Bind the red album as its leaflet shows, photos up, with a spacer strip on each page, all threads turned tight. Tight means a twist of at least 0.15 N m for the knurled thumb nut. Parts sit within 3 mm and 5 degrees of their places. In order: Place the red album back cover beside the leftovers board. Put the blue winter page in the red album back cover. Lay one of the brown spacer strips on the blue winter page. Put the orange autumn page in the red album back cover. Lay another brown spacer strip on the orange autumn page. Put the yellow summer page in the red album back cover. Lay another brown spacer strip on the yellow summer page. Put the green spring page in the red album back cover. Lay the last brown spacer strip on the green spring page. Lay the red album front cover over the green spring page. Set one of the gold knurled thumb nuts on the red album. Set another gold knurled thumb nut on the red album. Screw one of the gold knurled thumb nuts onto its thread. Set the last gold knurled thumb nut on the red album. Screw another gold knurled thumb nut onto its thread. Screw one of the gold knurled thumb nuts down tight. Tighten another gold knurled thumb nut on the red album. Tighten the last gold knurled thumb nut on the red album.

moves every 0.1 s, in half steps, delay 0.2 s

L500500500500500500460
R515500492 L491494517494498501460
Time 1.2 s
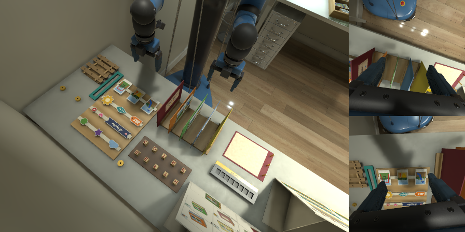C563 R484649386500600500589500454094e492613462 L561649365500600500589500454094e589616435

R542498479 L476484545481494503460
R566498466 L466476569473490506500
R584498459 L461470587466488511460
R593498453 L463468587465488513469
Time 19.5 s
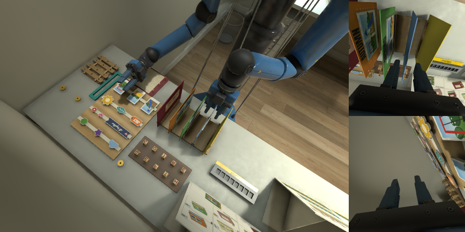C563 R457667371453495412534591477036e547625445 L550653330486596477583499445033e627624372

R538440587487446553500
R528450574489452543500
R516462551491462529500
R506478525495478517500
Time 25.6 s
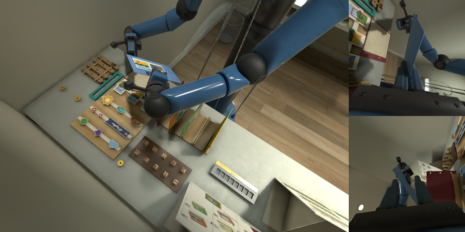C563 R467650396515472405499596472036e525623446 L493639368493540591530413540006e570605346

L500502514509496483500
hold
L500500500500500500500
L500500498
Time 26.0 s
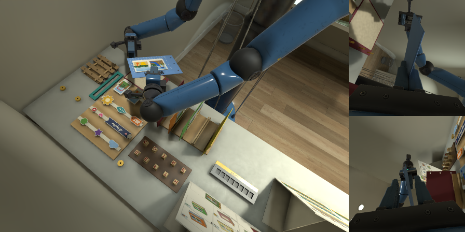C563 R467650396515472405499596472036e525623446 L492642374498527596502404528006e564601346

hold
hold
hold
hold
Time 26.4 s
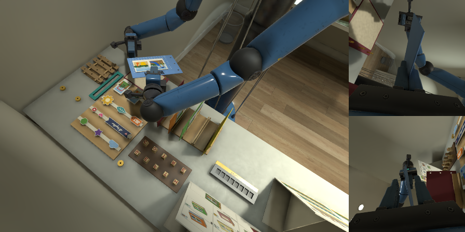C563 R467650396515472405499596472036e525623446 L492642373498527596502404527006e564600346

R502500502
hold
hold
hold
R505490481498500500500
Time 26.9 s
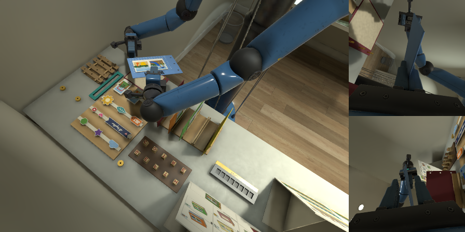C563 R467650396515472405499596472036e525623446 L492642373498527596502404528006e564600346

R510480461
R512480453498498500500
R507484459498500500464
R504492476
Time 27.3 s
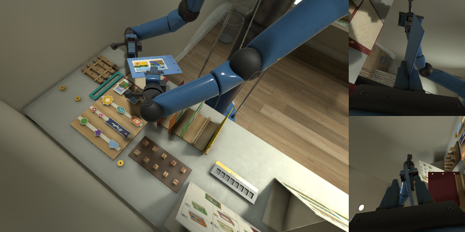C563 R468647391515471405499596471036e528623445 L492642373498527596502404528006e564600346

R501498494
hold
hold
hold
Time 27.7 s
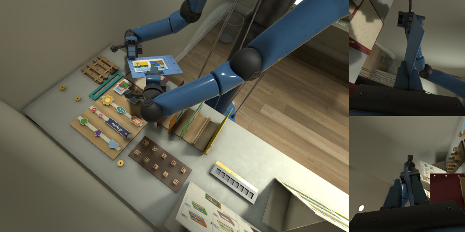C563 R469646386515470406499595470012e530624443 L492642373498527596502404528006e564600346

L500500500500500500530
hold
hold
hold
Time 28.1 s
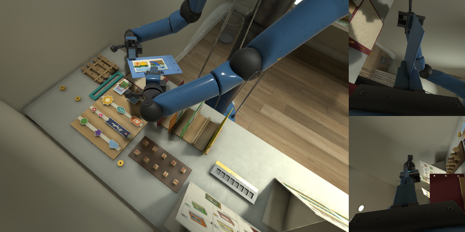C563 R469646387515471406499595470001e530624443 L492642373498528596502404528006e564600346

hold
L502498500
hold
hold
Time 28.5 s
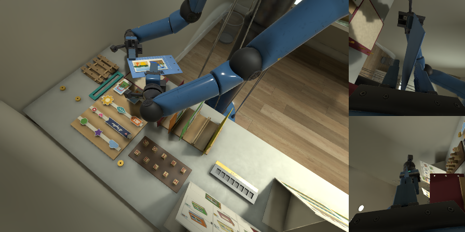C563 R469646387515471406499595470001e530624443 L492642373498528596502404528036e564600346

L499498494
L500490465
L501482435
L503478423
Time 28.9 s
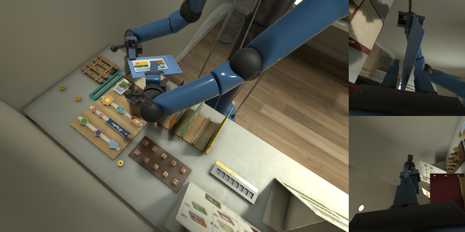C563 R469646387515471406499595470001e530624443 L492641372498527596502404528036e564600345

R500502502500502500500 L503484434498500502540
R498520524504514499500 L506510475486508510540
R497540552509528497500 L509538518472516520540
R495562578511544496500 L514560549459524528540
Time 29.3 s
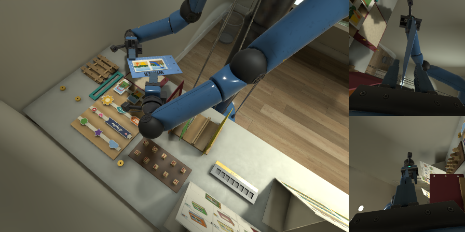C563 R469647387513471405498596471001e530624444 L493638357498529596503404529036e561593337

R496578597513554494500 L517574559448530534540
R497582605515558494500 L519580558443532537540
R494580609517560495500 L517580554443532539528
R492578608519560493500 L518578552443532541500
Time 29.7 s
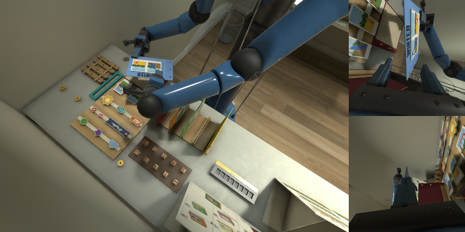C563 R467664409474482405493598483001e542625444 L496655369505564577536427558080e567604350

R493576602518558491500 L516576551443532539500
R495570576515548492500 L516570549445530540500
R496558546513536494500 L515564547447528538500
R498534522507520495500 L512550536459522530500
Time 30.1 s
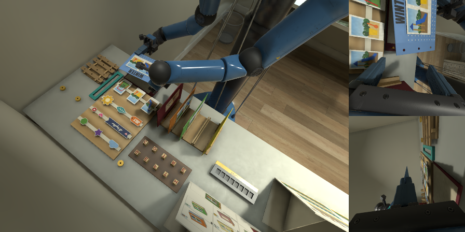C563 R466680429437495423494600499001e547625441 L500671380496591542567472568094e581615365

L508532526472516522500
L504516511486508512500
R498500498 L502506502495502503500
hold
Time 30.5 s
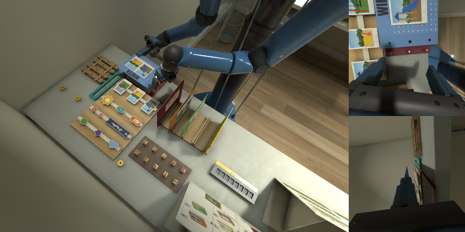C563 R466684432430499428496600503001e547625441 L502679386484596521578499562094e590619370

hold
R513500492500502500500
R525502482502502500500
R526504480
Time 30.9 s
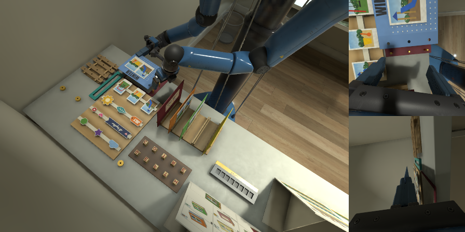C563 R467685431430499429496600503001e548624440 L502679386484597520578500562094e591619371

R519504485
R510506491500500498500
R503508496
R500506500
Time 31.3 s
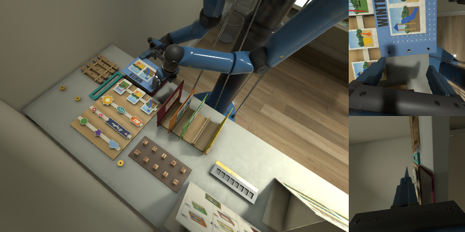C563 R471686428429500429496600504001e551624437 L502679386484597521578500562094e591619371

hold
hold
hold
R502500500498500502500
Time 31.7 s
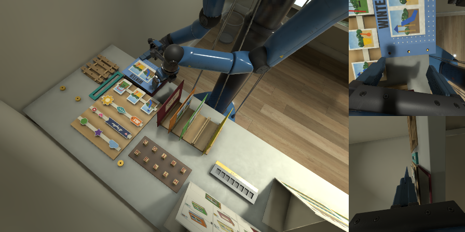C563 R471687428429501429497600504001e551624437 L502679386484597520578500562094e591619371

R502502500
R500506500498498502500
R500510500
R500514500
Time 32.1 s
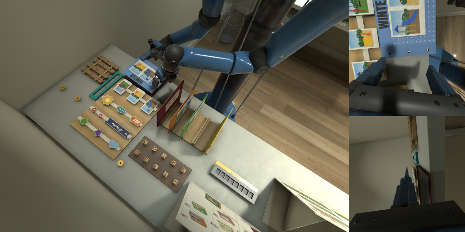C563 R471687428430500429496600503001e550624438 L502679386484597521578500562094e591619371

R500516500502500502500
R502518500505500505500
R502516498509500508500
R500508498505500507500
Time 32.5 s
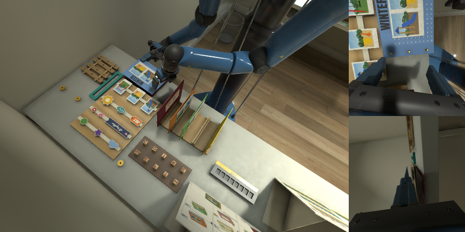C563 R471691428430499429494600505001e546625442 L502679386484597520578500562094e591619371

R500502498502500502500
hold
hold
R502500500500500500511
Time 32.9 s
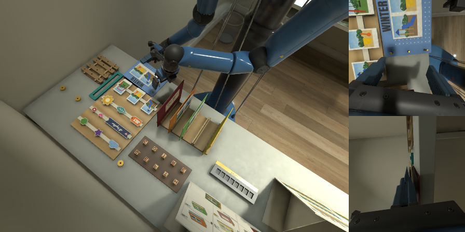C563 R471692428430499429491599507001e544625443 L502679386484597520578500562094e591619371

hold
hold
hold
hold
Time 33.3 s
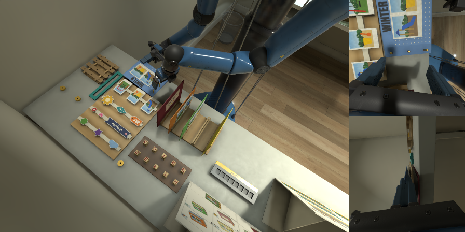C563 R471692428430499429491599507001e544625443 L502679386484597520578500562094e591619371

hold
R501498504
R513498518
R525500534
R530500539
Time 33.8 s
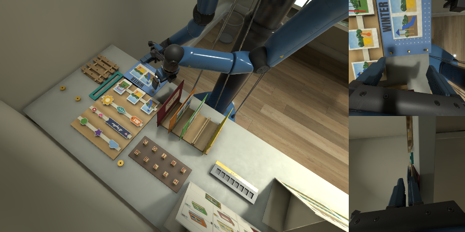C563 R472692428430499429491599507012e544625443 L502679386484597520578500562094e591619371

R526500537
R515500521
R505500507
hold
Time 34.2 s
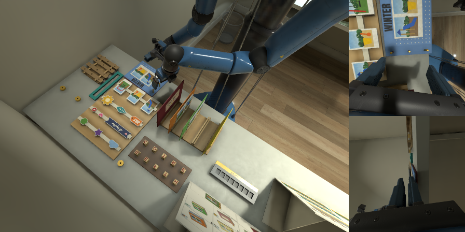C563 R478692437430499429491599507012e543625445 L502679386484597521578500562094e591619371

hold
R479490517506504503515 L500472486492514501460
R454480531511508506500 L503442472486530502460
R425472524516510511500 L502414462479544505460
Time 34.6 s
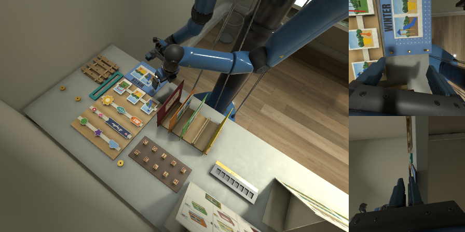C563 R477692437430499429491599508012e543625445 L502679386484597520579500561094e591619371

R402468504520514513500 L504398454475556504500
R394470478522518512500 L514402439471562505460
R395476458521522510500 L531418424467566505463
R397480450523528508500 L554444410463566502500
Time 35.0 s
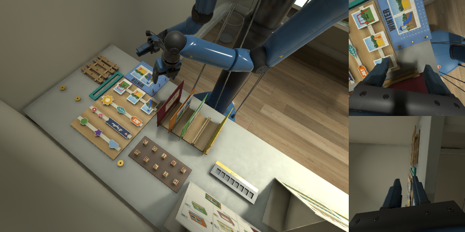C563 R462687441425502434485597520027e543625444 L502662378486598511593510534071e589619370

R399484449526534502500 L569468404462562500500
R406490454528536492500 L571490412464558496500
R411494463531538487500 L567506424467554490500
R421500465532536479500 L552514446473544490500
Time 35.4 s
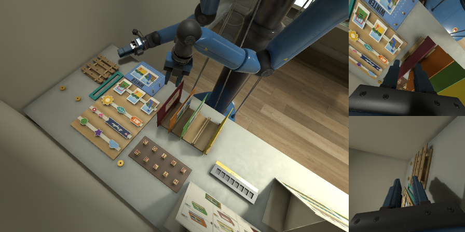C563 R439682431413508451485591540027e547625443 L512649360484598492597515483034e596621368

R436508461530532466500 L530518468482532489500
R446508461529528462500 L515518484487524490500
R459504465527520462500 L510512491493514495500
R473504465523512461500
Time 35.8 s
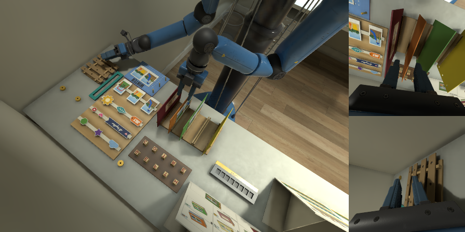C563 R420682421408534482516577562027e542625444 L524652347486596478586501448034e607623368

R482504465519506461500 L500500500500500500500
R480498464519504457500
R476494460522500441500 L500498500
R472494459522494429500
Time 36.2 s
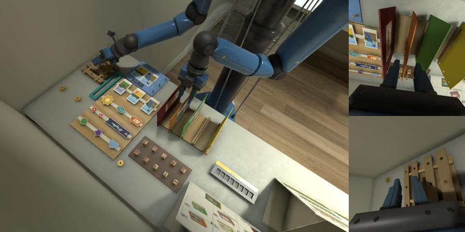C563 R414683414421561498541557571027e531624439 L524653347486596477583499445034e607624368

R471498469522492427500
R479504482519494432500
R491508494515496446500
R502510500510498465500
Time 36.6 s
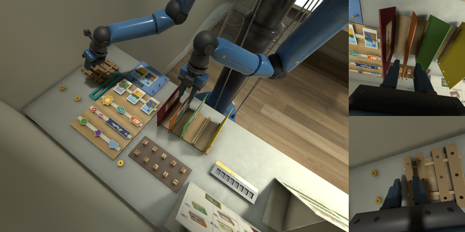C563 R409682406454588507557523579027e509617431 L525653347486596477584499445034e607624368

R506504501505500485500
hold
hold
R500500500500500500500
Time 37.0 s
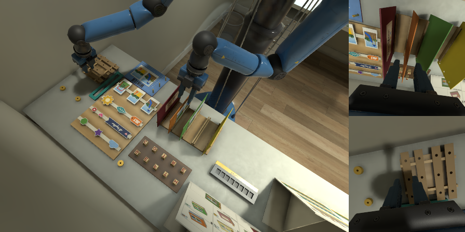C563 R408684405480597514559500581027e492606424 L524653347486596477584499445034e607624368

hold
R498500500
hold
R500500502 L502500500
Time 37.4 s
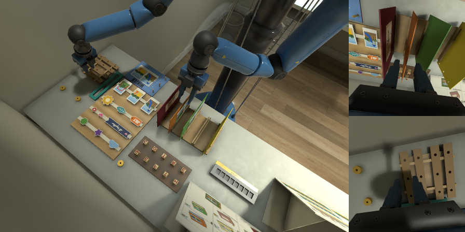C563 R408684405480597514559500581027e492606424 L524653347486596477584499445034e607624368

R502520502 L502516502
R504544501 L502538502
R504550499 L500554500
R502540498 L498560500
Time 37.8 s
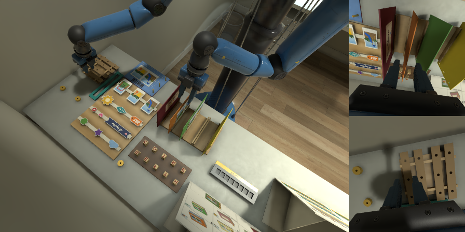C563 R408687405480597514559500581027e490604424 L525655347486596477584499445034e609624368

R500522500 L500556500
R502506500500500500473 L502544502500500500466
L502526502
hold
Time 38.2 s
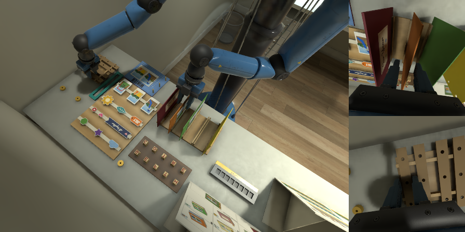C563 R408695405480597514559500581027e487602422 L524668347487596477584498445034e611624368

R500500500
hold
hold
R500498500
